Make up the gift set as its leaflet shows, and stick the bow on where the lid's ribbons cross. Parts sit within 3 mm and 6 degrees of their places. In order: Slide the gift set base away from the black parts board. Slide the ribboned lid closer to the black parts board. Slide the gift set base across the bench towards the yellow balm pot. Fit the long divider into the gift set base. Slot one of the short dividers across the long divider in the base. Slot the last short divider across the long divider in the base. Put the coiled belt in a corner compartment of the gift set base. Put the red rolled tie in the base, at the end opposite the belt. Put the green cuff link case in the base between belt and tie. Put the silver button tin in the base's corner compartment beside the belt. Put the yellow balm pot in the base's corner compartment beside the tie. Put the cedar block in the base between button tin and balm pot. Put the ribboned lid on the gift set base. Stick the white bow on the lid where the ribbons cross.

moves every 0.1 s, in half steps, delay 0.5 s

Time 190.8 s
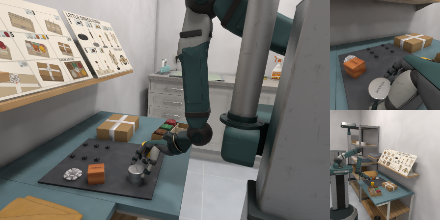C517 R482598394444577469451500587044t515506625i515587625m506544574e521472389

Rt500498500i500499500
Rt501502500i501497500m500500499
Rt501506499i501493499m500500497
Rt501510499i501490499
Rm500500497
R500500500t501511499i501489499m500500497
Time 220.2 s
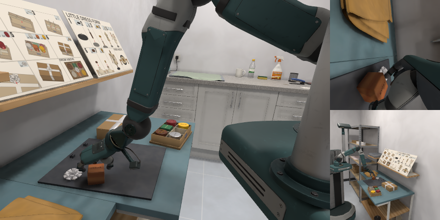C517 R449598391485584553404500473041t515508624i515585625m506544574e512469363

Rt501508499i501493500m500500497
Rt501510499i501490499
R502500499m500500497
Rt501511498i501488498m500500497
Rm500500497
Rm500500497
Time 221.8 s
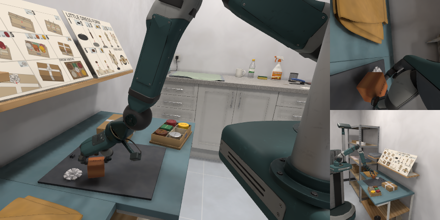C517 R449589391485584553404500473028t515517624i516577625m506544565e515464362

R501500502
hold
B503500499
B513500496
B528500492
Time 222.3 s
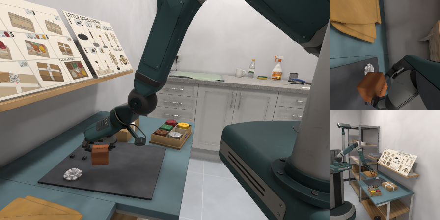C517 R452581392486584553403500475029t515517624i516577625m506545563e522455361

B542500488
B552499484
B558499482
B561499482
B560499483
B554499484
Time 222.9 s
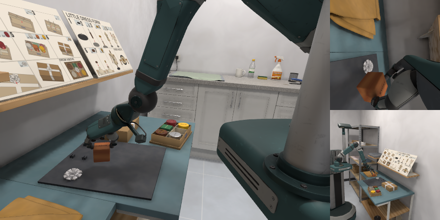C517 R452581399487583554403500476029t515517624i516577625m506545563e521455367

B544499487
B532500491
B518500496
hold
hold
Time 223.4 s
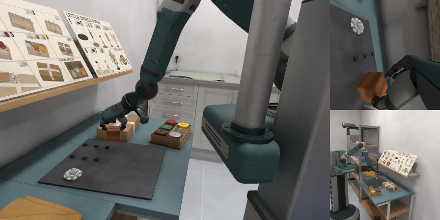C517 R453581438490584554402500482029t515517624i516577625m506545563e520455401

hold
hold
hold
hold
hold
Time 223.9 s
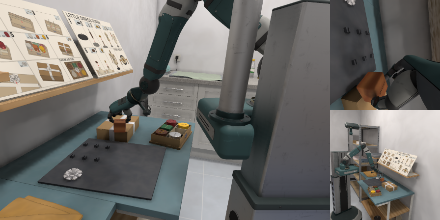C517 R454581456492584554401500485029t515517624i516577625m506545563e520455417

R500500500
hold
hold
R519500507500504500500
R543500517500508500500
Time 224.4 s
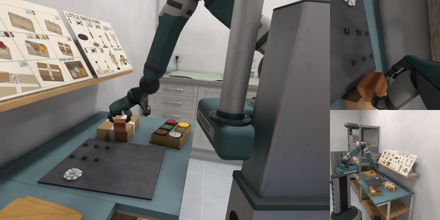C517 R454581456492584554401500485029t515517624i516577625m506545563e520455417

R567498527500512500500
R582498533500514500500
R590500536502516499500
R595500538502518499500
R596500540500520500500
R596500540500520500500
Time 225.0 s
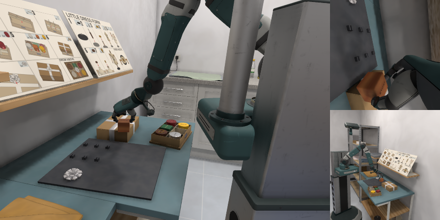C517 R460581458494584554401500488029t515517624i516577625m506545563e522454418

R597500541502520499500
R596500543502522499500
R597500541502522499500
R596500540502524499500
R593502540502524499500
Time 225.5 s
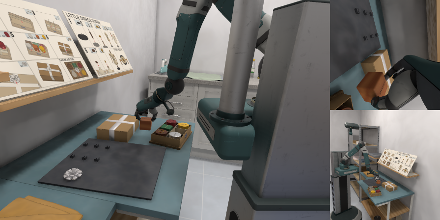C517 R484581467502584555400500505029t515517624i516577625m506545563e530450424

R586504537502522499500
R570508530502518499500
R549510521499512498500
R526506512499506498500
hold
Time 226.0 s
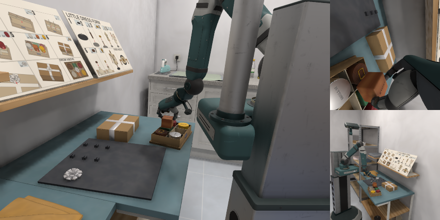C517 R509581477513583554403500525029t515517624i516577625m506545563e540449431

hold
hold
R503518500
R503536500501500502500
R500544500
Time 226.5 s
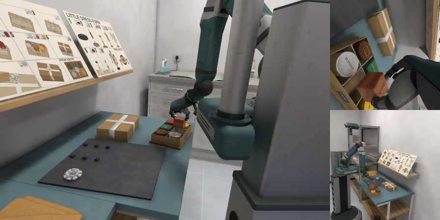C517 R522583482520583552407501536029t515517624i516577625m506545563e546449437

R500542500
R502540499
R500536500
R500524500
hold
hold
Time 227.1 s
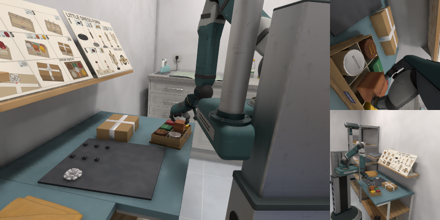C517 R522589482520583552407500536029t515517624i516577625m506545563e543455442

hold
R497500500
hold
R499498498
hold
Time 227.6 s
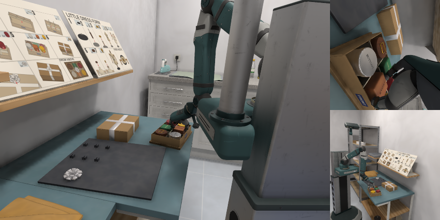C517 R522597482520583552407500536029t515517624i516577625m506545563e540462447

hold
hold
Rt500506499i501495499
Rt499500500i500499500
Rt500498500i500502500
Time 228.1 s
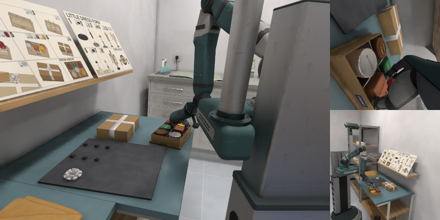C517 R522596482520583552407500536029t515517624i516577625m506545563e540462447

Rt500497500i500502500
Ri500502500
Ri500501500
Rm500499504
Rm500500506
Rm500500506
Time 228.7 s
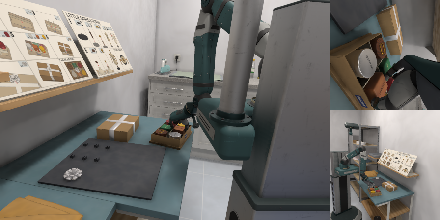C517 R522596482520583552407500536031t515515624i516579625m506545563e540462447

Rm500500506
Rm500499505
R495492497500498500500m500499504
R488476489499496498500
R470468473497492500500i499500500
R446470451494486502500m500500501
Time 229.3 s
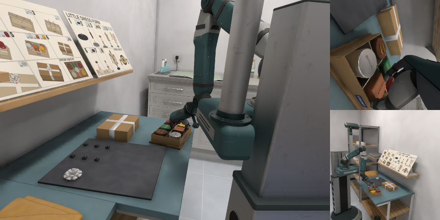C517 R522596482520583552407500536033t515514624i516580625m506544568e540462447

R429478437493480501500
R421488428492478499500
R417494426490478501500
R416498424488478502500
R416498422488480502500
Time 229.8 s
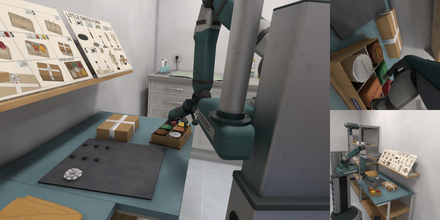C517 R519592479518583552405500533033t515514624i515580625m506543574e540458442

R418500417488480502500
R418500417487480500500
R419500416487482500500
R423500414487484500500
R423500411486484499500
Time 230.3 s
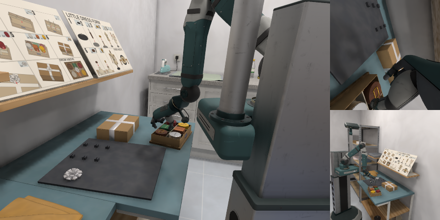C517 R499589461508587548401502514033t515514624i515580625m506543574e531453429

R424498409486486499500
R427498410486488499500
R430500407487490497500
R432500406486490496500
R433500405486492496500
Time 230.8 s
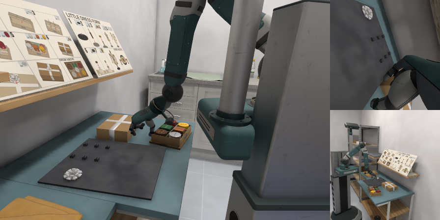C517 R478589440501592540400503497033t515514624i515580625m506543574e523452416

R435498403486494499500
R438498404486496499500
R439500402487496497500
R441500401487496497500
R442498400487498497500
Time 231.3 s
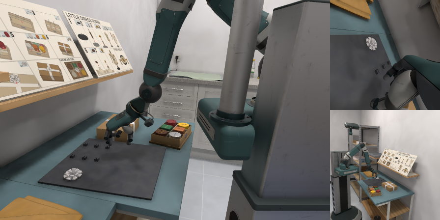C517 R460589417500596529401505486033t515514624i515580625m506543574e517453403

R445498400487500497500
R445500400487500497500
R445500400489500496500
R446500402490498498500
R450498406492498499500
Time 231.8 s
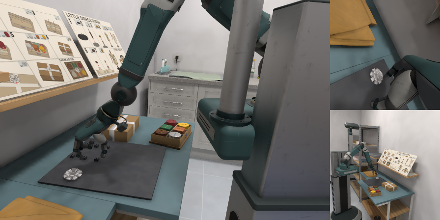C517 R443589392502598517402506481033t515514624i515580625m506543574e511458390

R454498414492498499500
R461500428
R473500449496498501500
R487500469497500500500
hold
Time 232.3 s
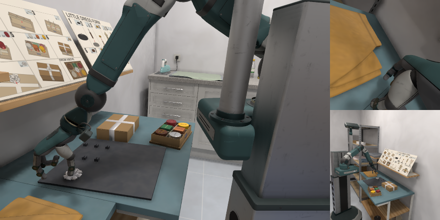C517 R428589366506600507402507479033t515514624i515580625m506543574e506465379

R499498496
hold
hold
B500500496
B500500484
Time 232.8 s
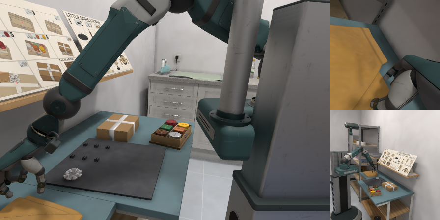C517 R420589350507600503403508478033t515514624i515580625m506543574e504472372

B500500466
R501500504 B500500450
B500500439
R500500503 B500500433
B500500432
B500500437
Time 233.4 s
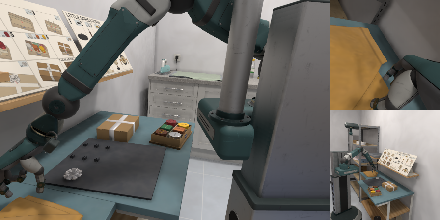C517 R419589352507600502402507480033t515514624i515580625m506543574e504472373

B500500448
B500500463
R500500497 B500500480
B503500494
R500500497 B511500501
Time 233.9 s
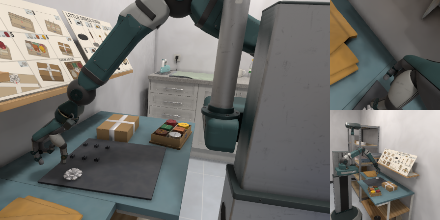C517 R418589388507600501400507502033t515514624i515580625m506543574e505472389

B522500501
B532500500
B542500499
R500498500 B550500499
B557500499
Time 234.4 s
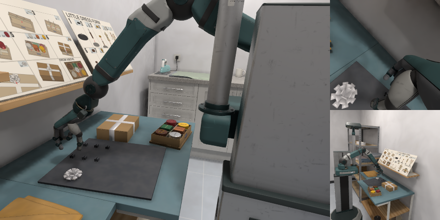C517 R421589407507600500401507513033t515514624i515580625m506543574e508472398

B563500500
B567500500
B569500500
B569500499
B567500500
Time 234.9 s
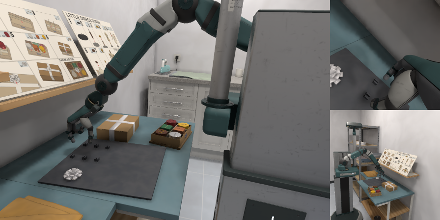C517 R426589424508600500401508513033t515514624i515580625m506543574e513472415

B563500500
B558500500
B551500499
B543500500
B534500500
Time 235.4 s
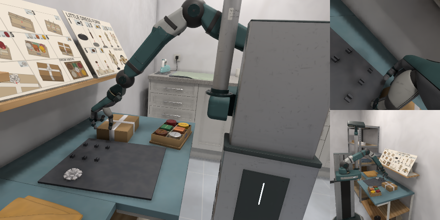C517 R437589458507600500401507513033t515514624i515580625m506543574e523472449

B524500500
B513500500
hold
hold
hold
